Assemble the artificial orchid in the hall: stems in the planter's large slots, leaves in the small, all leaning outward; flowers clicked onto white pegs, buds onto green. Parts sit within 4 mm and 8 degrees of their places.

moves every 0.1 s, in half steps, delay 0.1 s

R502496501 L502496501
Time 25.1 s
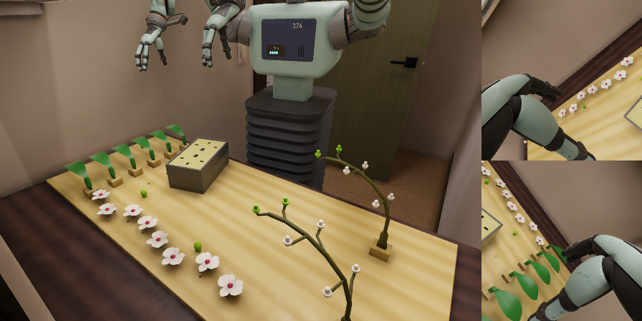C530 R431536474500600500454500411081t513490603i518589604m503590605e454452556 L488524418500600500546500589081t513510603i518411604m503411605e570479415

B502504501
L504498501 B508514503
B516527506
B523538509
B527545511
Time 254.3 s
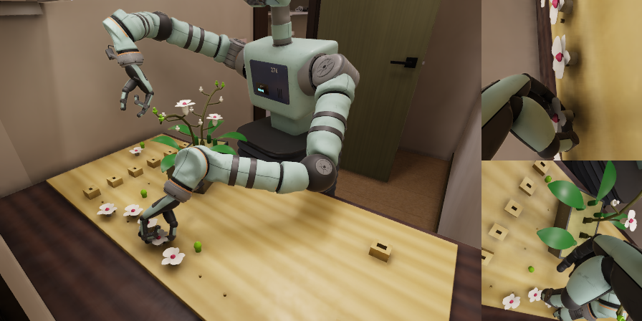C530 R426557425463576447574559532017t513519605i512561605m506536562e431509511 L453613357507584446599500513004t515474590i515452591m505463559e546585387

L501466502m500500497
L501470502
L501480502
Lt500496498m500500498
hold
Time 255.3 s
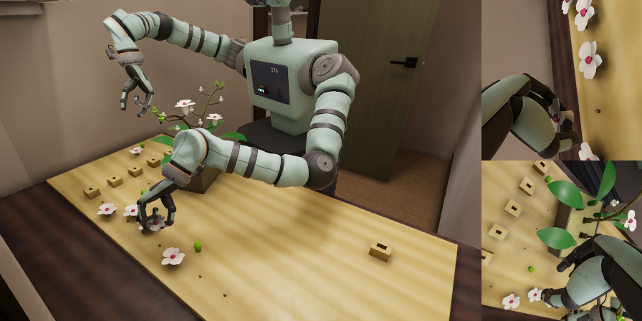C530 R426557425463576447574559532017t513519605i512561605m506536562e431509511 L453602358507584446599500513003t515474590i516453592m505463554e545582385

L516406527501506504500
L520398532500512506500
L521396536500514508500
L520398542500516506500
L520400546499516504500
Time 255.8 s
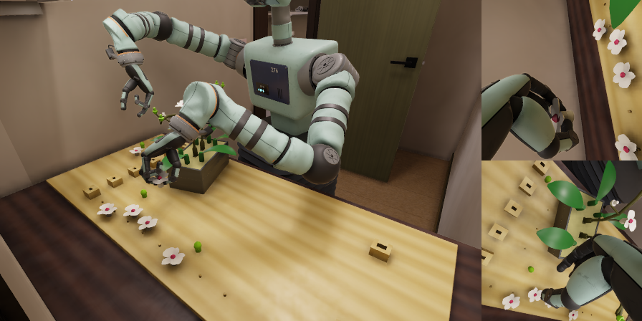C530 R426557425463576447574559532017t513519605i512561605m506536562e431509511 L458576366498584446600505504003t515474590i516453592m505463554e545576381

L519402553499518504500
L520408561499520504500
L517414568497520505500
L514420577497522503500
L512430586498524501500
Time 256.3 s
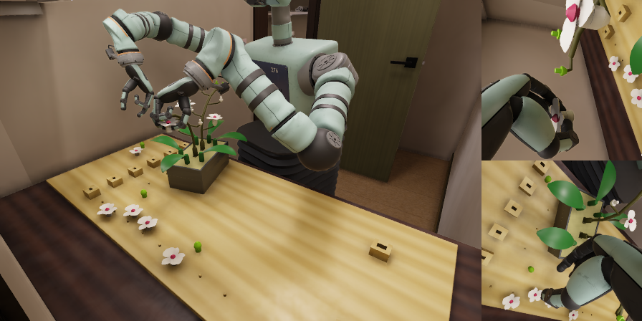C530 R426557425463576447574559532017t513519605i512561605m506536562e431509511 L462552381484582445599510486003t515474590i516453592m505463554e542565377

L511446595498524501500
L506460602498524501500
L504476607498526499500e458474514
L502492608497528497500e454486520
Re503498495 L497506607497530497500e455496523
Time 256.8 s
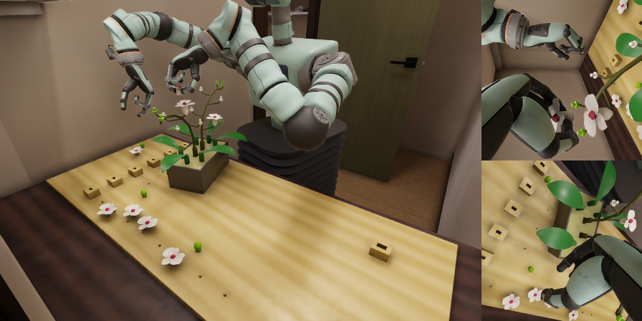C530 R426557425463576447574559532017t513519605i512561605m506536562e431509511 L463541408472580448593509464003t515474590i516453592m505463554e534552377

L497518605499530496500e456506527
L496528603499530496500e456518534
L497534599498532494500e455530538
L497538590498532494500
L495542578499528496500t501498499i501504497m500499500
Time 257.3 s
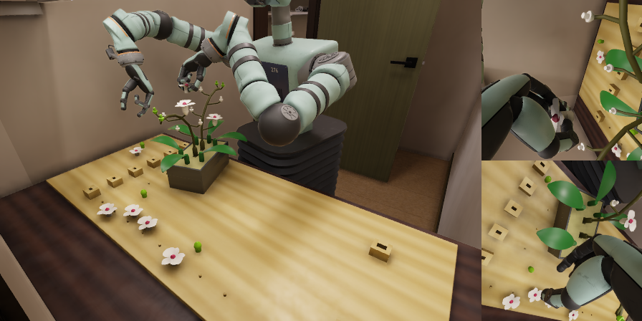C530 R426557426463576447574559532017t513519605i512561605m506536562e431509511 L462548435461580455579504439003t515474590i516453592m505463554e522553385

L497540561499518496500
L501536546
L501530527500502500500e495534520
L503520512e501534512
L503510503
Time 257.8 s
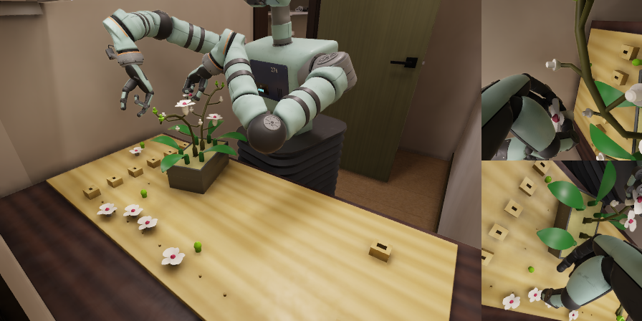C530 R426557426463576447574559532017t513519605i512561605m506536562e431509511 L460559448458581459572501430004t515474590i516453591m505462554e516562393

hold
hold
L502496501
hold
L504500501501500502500
L504506501
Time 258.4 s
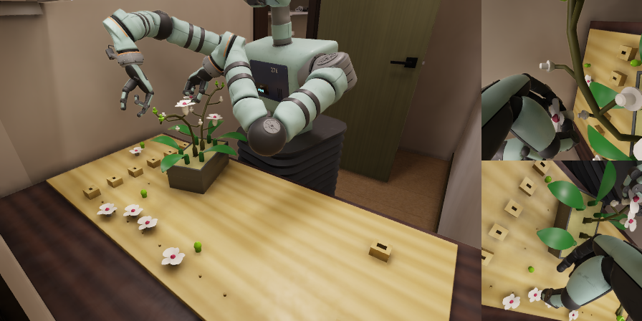C530 R426557426463576447574559532017t513519605i512561605m506536562e431509511 L460560448458581459572502430004t515474590i516453591m505462554e516564393

L504508499
L502506499
L498502501
L497500503
L499500502
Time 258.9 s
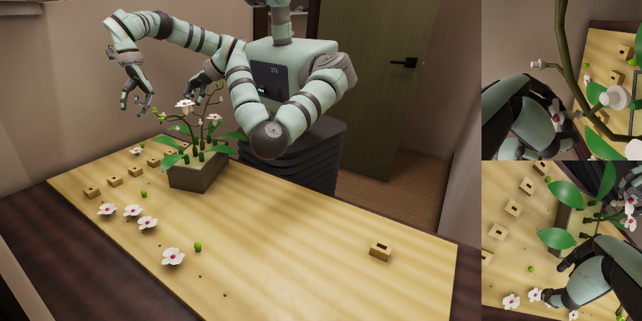C530 R426557426463576447574559532017t513519605i512561605m506536562e431509511 L460562448457581459572502430004t515474590i516453591m505462554e517566393

L498500501
L500502500
L504504501
hold
hold
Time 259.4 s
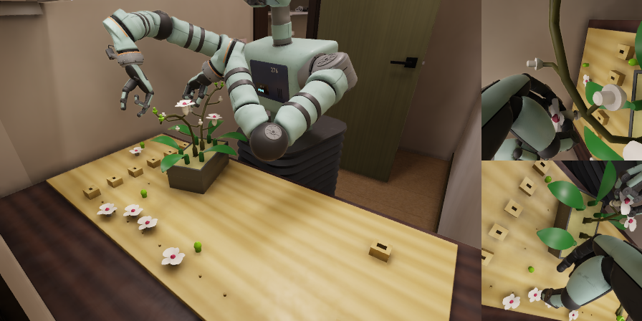C530 R426557426463576447574559532017t513519605i512561605m506536562e431509511 L460563448457581459572502430004t515474590i516453591m505462554e518568394

hold
L502500501499500502500t501494498i501507496
L502504501497500505500t501489495i502512493
L502508501t501487494i502513492m500500499
L504508501t501486494i502514492
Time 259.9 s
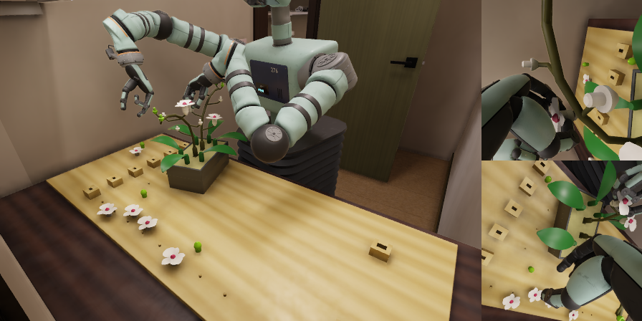C530 R426557426463576447574559532017t513519605i512561605m506536562e431509511 L460564448456580458572503430004t515474590i516452591m505462554e518569394

L504508499i503514492
L504508499m500500499
L503508497
L501506498
L501498498
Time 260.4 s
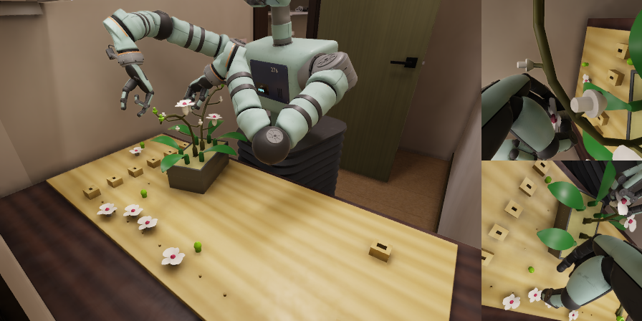C530 R426557426463576447574559532017t513519605i512561605m506536562e431509511 L460565448455579458572503430004t513473590i515452592m505462553e519570394

L501490498
L502490499
hold
hold
hold
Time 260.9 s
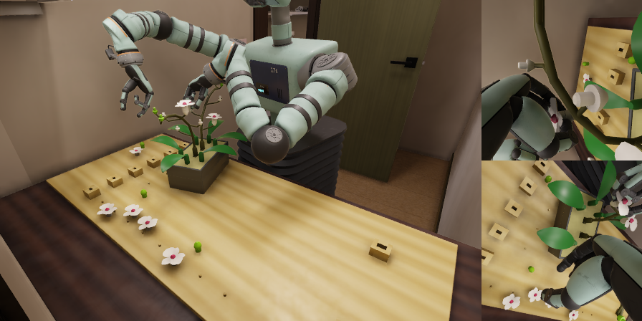C530 R426557425463576447574559533017t513519605i512561605m506536562e431509511 L460564448456579458572503430004t514473590i515452592m505462553e518569394

L502496501
hold
hold
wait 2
L502498499t503486494i504515489
L499502498t502489496i502512492
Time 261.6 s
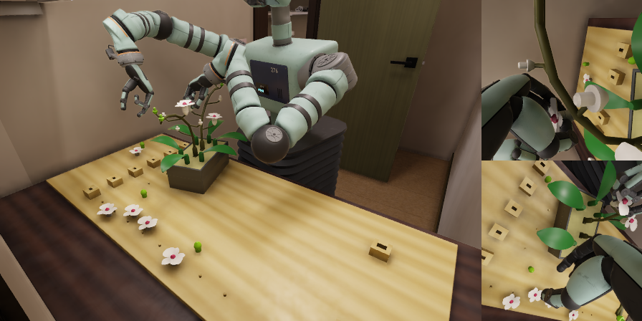C530 R426557426463576447574559532017t513519605i512561605m506536562e431509511 L460564448456579458571503430004t514473590i515452592m505462553e518569394

Lt501496499i501505498
Lt500501500i499500500
Lt499501500i498499500
Lt499502500i499498500
Lt500503500i500498499
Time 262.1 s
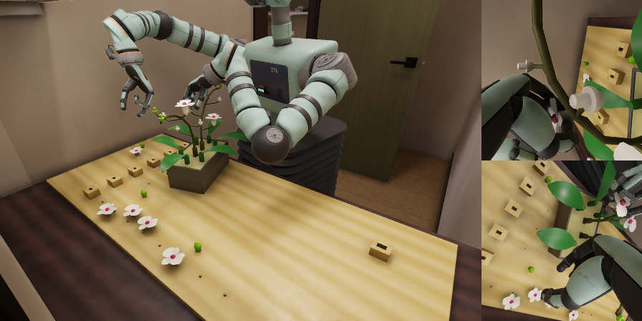C530 R426557426463576447574559532017t513519605i512561605m506536562e431509511 L459565448456579458572503430006t514475590i515450593m505462553e519570394

Lt500506501i499493499m500500501
Lt500510501i499487499m500501505
Lt499514501i498484499m500500505
Lt499514506i498483504m500500505
Lt499512506i499487505m500500505
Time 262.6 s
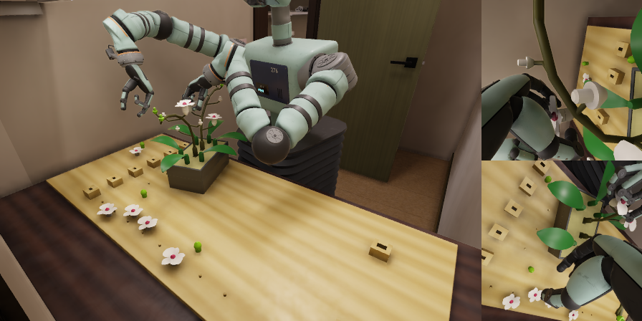C530 R426557426463576447574559532017t513519605i512561605m506536562e431509511 L459565447456579458572503430025t513487592i513436592m505463557e519570394

Lt500506504
L502494501t500503501i500497502m500501503
L506478505
L509460504m500500501e489472497
L516446491503502497500e496464487
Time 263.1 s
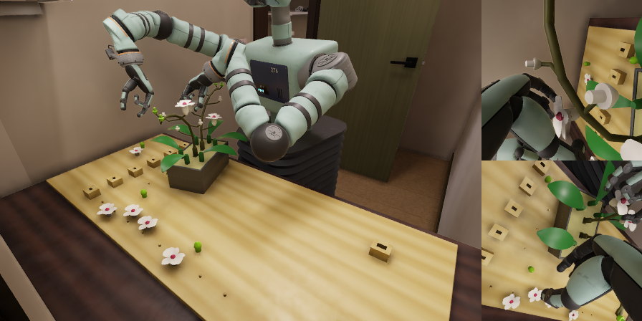C530 R426557425463576447574559532017t513519605i512561605m506536562e431509511 L460562448456579458572503430039t513496597i513425597m505464562e518568394

L523442472505506494500
L538456443507510494500
L550474419510512491500e572512448
L553492408510514491500e585536455
L550506407510514491500e590546466
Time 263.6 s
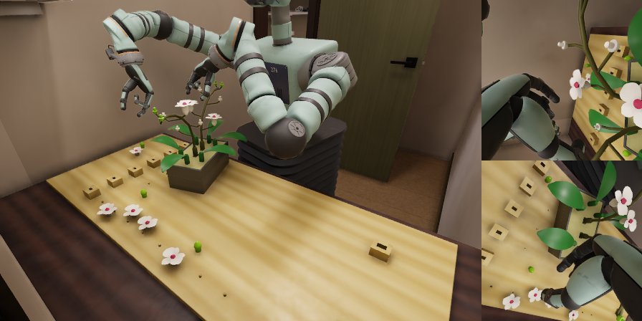C530 R426557426463576447574559532017t513519605i512561605m506536562e431509511 L469552434457584467566504425039t513496597i512425597m505463562e526561385

L544520408509514493500e586554480
L536532408507514494500e581558491
L524542410505514494500e568558503
L516548410505514494500e553554512
L508556410503512497500e538550518
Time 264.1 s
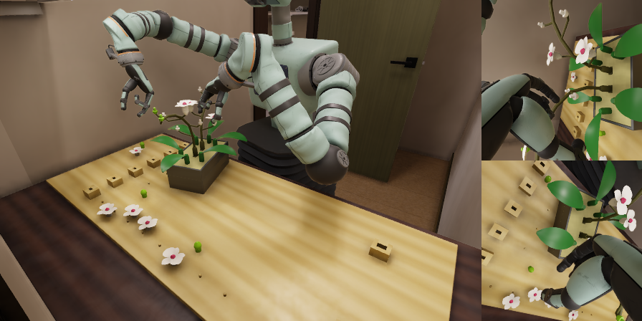C530 R426557425463576447574559532017t513519605i512561605m506536562e431509511 L478560409458588480554507416039t513496597i512425597m505463562e548575380

L500560413501514498500e524542520
L492560415499514498500e509532518
L488560416498514501500e499524517
L483560418498514501500e487516514
L478560417496514501500e477508513
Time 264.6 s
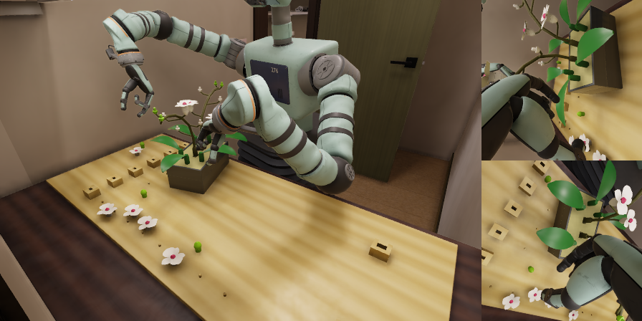C530 R426557425463576447574559532017t513519605i512561605m506536562e431509511 L477576385456589488542509410039t513496597i512425597m505463562e554586384

L476560417494514502500e466502512
L475558420495514504500
L471558421493514504500
L469558421491514505500
L471554427489514505500
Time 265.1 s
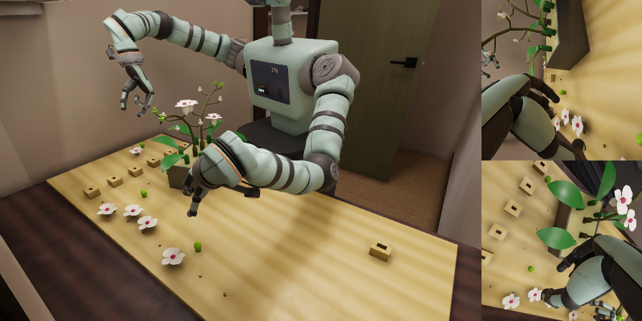C530 R426557425463576447574559532017t513519605i512561605m506536562e431509511 L470592362451587492528507404039t513496597i512425597m505463562e546584386

L472550437489512505500
L477544450490510503500
L483536463490508503500
L490526478492504502500
L498518492494502500500
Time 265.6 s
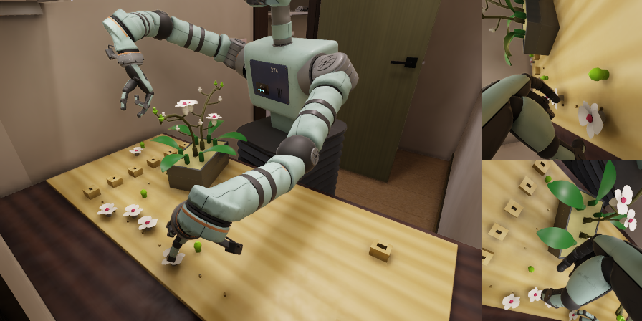C530 R426557425463576447574559532017t513519605i512561605m506536562e431508511 L463604347446584492518502402039t513496597i512425597m505463562e533571384

L502510499
hold
hold
hold
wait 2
L503494510
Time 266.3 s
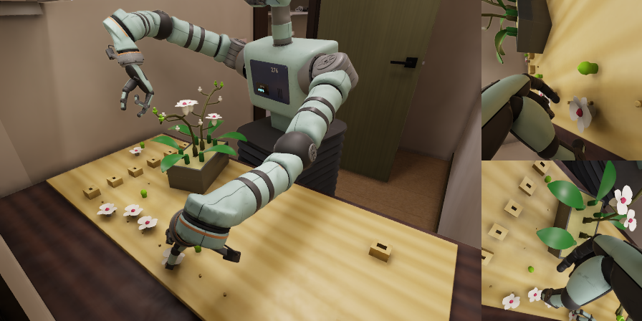C530 R426557425463576447574559532017t513519605i512561605m506536562e431508511 L462606346446584490517500402039t513496597i512425597m505463562e531569384

hold
L504496507
hold
hold
L501504504
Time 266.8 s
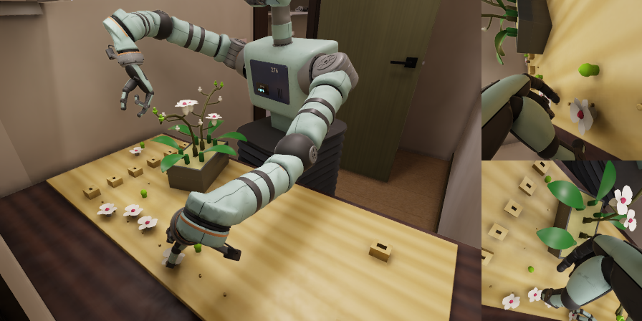C530 R426557425463576447574559532017t513519605i512561605m506536562e431508511 L463606347446584490517500402039t513496597i512425597m505463562e532570385

L501514504500498500500
L501520504
L501524504
L501520504
L504512505t500497497i500503497
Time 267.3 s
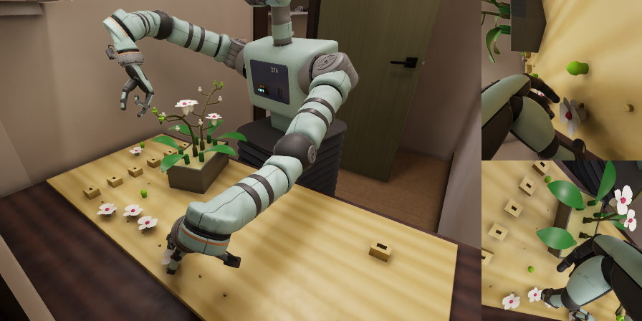C530 R426557425463576447574559532017t513519605i512561605m506536562e431508511 L462611346447584490518500402039t513496597i512425597m505463562e531570385

L504506505t500495494i500505494
L504502505t500493495i501507495
L504500505t500492497i500504498
L504500505t500498500i500503499m500500499
Lt500500499m499500500
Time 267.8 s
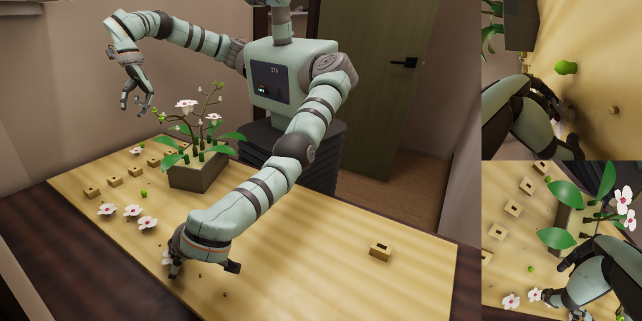C530 R426557425463576447574559532017t513519605i512561605m506536562e431508511 L462614346447584490518500402029t513489591i513432592m505463562e531570385

Lt501496499i501505499m500500501
Lt500497499i500502500m501500500
L504496505t500498499i500502500m501500500
Lt500497500i500505500
hold
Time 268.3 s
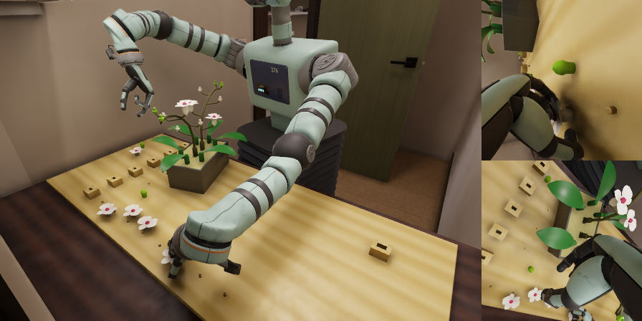C530 R426557425463576447574559532017t513519605i512561605m506536562e431508511 L462615346447584490518500402023t513486590i513436591m506463562e530570385

Li501505500m499500500
Lt501497500i501505500
Li501505500
Lt500497500i500505500
Lt500497500i500505500
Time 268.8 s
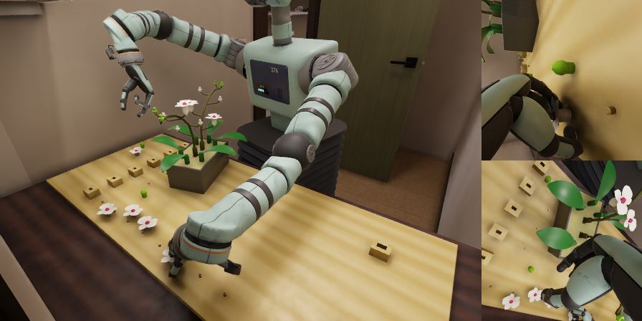C530 R426557425463576447574559532017t513519605i512561605m506536562e431508511 L462615346447584490518500402016t514482591i515443591m505463562e530570385

Lt500496500i500505500
Lt501496500i501505500
Lt501496500i501505500
Lt501496500i501505500
Lt500496500i500505500
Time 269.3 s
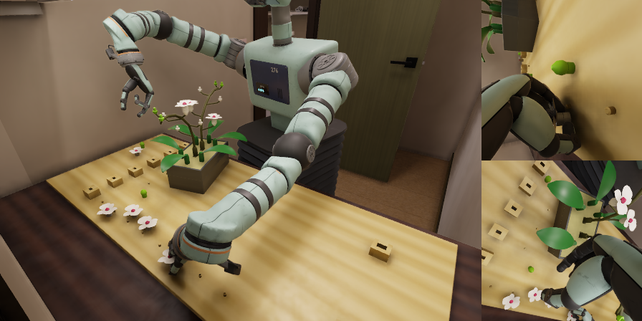C530 R426557425463576447574559532017t513519605i512561605m506536562e431508511 L462615346447584490518500402007t515477591i515450592m505464562e530570385

Lt500498500i500503500
Lt500499498i500502498
L502494506t500497497i501504497m500500497
L502490506
L504482505t500495498i501505498
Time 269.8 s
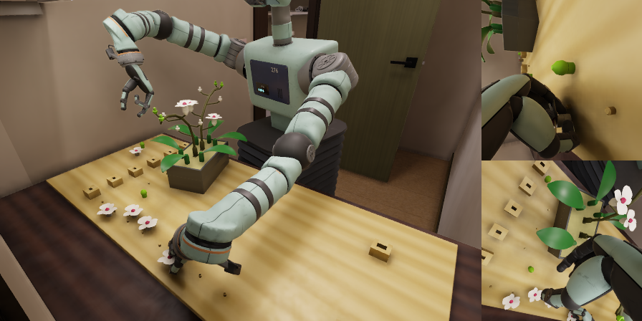C530 R426557425463576447574559532017t513519605i512561605m506536562e431509511 L462615346447584490518500402005t515475591i515452592m505463562e530570385

L504474505m500500497
L504468505
L504466505m500500497
L504470505
L504480505m500500497
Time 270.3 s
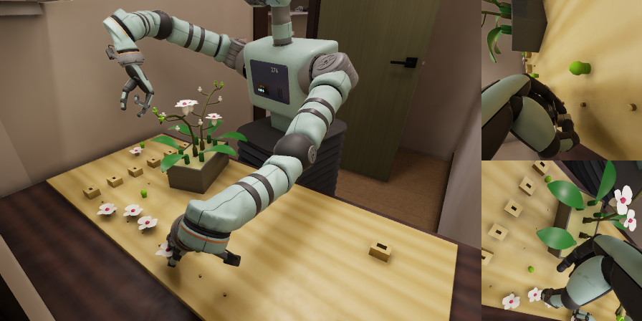C530 R426557425463576447574559532017t513519605i512561605m506536562e431508511 L462609346447584490518500402004t515475591i516453592m505463557e531570385

hold
hold
hold
L502480506
L507466504501500502500
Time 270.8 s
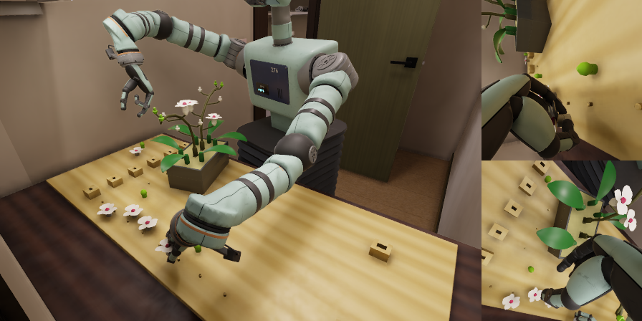C530 R426557425463576447574559532017t513519605i512561605m506536562e431509511 L462607346447584490518500402004t515474591i516453592m505463554e531570385

L530464497502498506500
L558470492502496508500
L582482487503494510500
L596498485503494510500
L601510483500494508500
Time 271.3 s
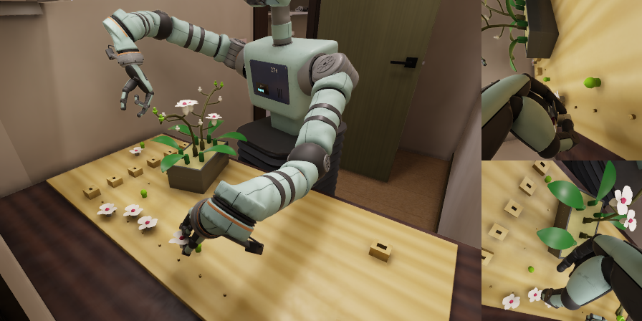C530 R426557425463576447574559532017t513519605i512561605m506536562e431508511 L473600344443581489521502402003t515474591i516453592m505463554e541577383

L598518484500494506500
L588526487501494504500e556530507
L574532489501496502500
L548538493501498502500
L526542497500498500500
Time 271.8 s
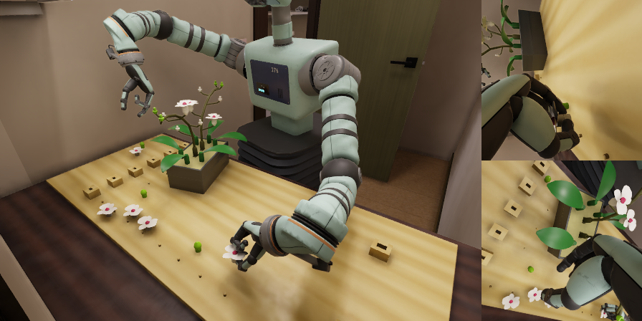C530 R426557425463576447574559532017t513519605i512561605m506536562e431509511 L498606340439578486526503404003t515474591i516453592m505463554e560588385

L511534501
L503522503
hold
L501500502
hold
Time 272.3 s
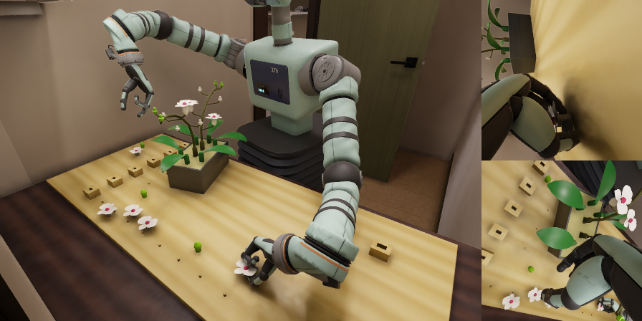C530 R426557425463576447574559533017t513519605i512561605m506536562e431509511 L501615339439578486527504404003t515474591i516453592m505463554e562590386

hold
L499494504
hold
Lt500498499i500502499
Lt501500500i500501500
Lt500501500i500499500
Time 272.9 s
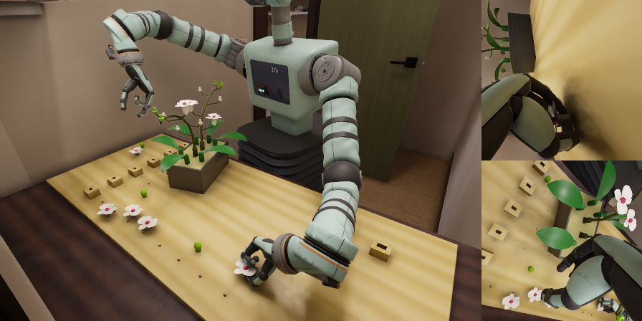C530 R426557425463576447574559533017t513519605i512561605m506536562e431509511 L501615339439578486527504404003t515474591i516453592m505463554e561590386

Lt500502500i500498500
Lt500503500i500497500
Lt500503500i500496500
Lt499503500i499493500m500500504
Lt499500500m500500505
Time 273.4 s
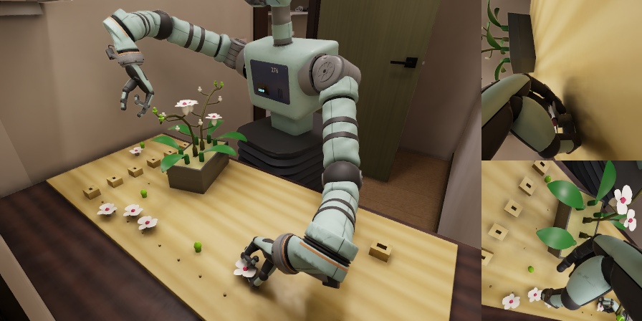C530 R426557425463576447574559532017t513519605i512561605m506536562e431509511 L501615339439578486527504404008t515477591i516450592m505463554e561590386

Lm500500505
Lm500500505
Lt499505500i499494500
Lt499509501i499489500
Lt498513502i498484502
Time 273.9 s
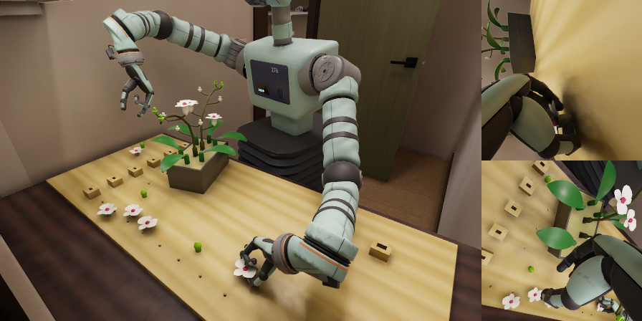C530 R426557425463576447574559532017t513519605i512561605m506536562e431509511 L501615339439578486527504404012t514478591i514444592m505464561e561590386

Lt499513505i499486505
Lt499510504
Li500496503
Lt500505502
Lt501505502
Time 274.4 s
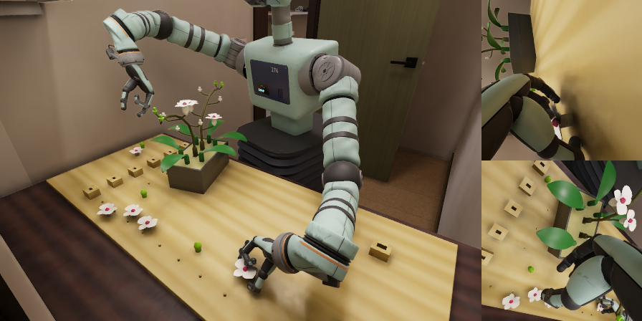C530 R426557425463576447574559532017t513519605i512561605m506536562e431509511 L501614339439578485527503404036t512493595i513426597m505464562e562590386

L502494501
L505486503
L509474504t502503501
L514460506t501500500
L514458506t500498499
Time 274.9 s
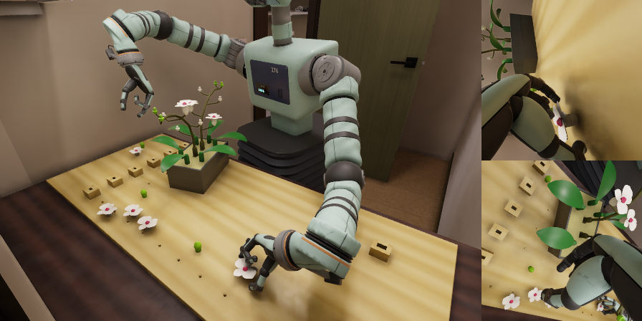C530 R426557425463576447574559533017t513519605i512561605m506536562e431509511 L502612339439578485527503404041t513498597i513425597m505464562e563590386

L510466505
L506478505
hold
hold
L501496504
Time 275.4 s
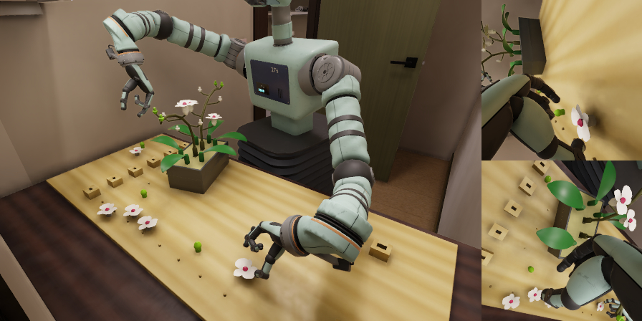C530 R426557425463576447574559532017t513519605i512561605m506536562e431509511 L504605340439578485527503404039t513496596i513425597m505464562e567588384

hold
hold
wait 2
L498496501
L498496499
hold
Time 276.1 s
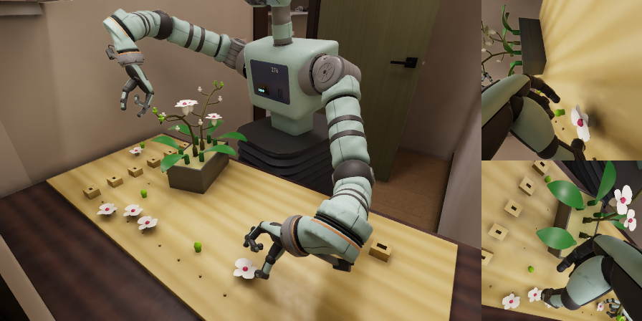C530 R426557425463576447574559532017t513519605i512561605m506536562e431509511 L504605339439578486527504404039t513496596i513425597m505464562e567588384

hold
hold
L501486502
L500474500
L501466502
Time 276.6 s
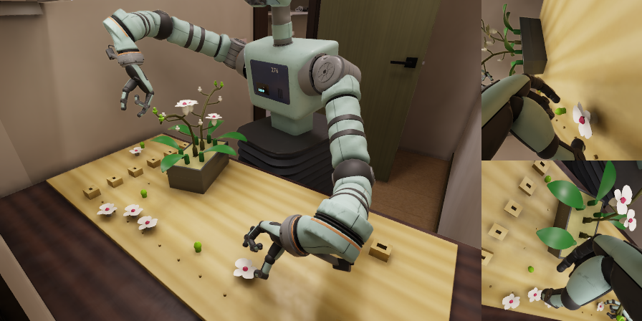C530 R426557425463576447574559533017t513519605i512561605m506536562e431509511 L504604339439578486527504404039t513496596i513425597m505464562e567587384

L501464502e495486491
L501468504e491488492
L501476504
hold
L501494502
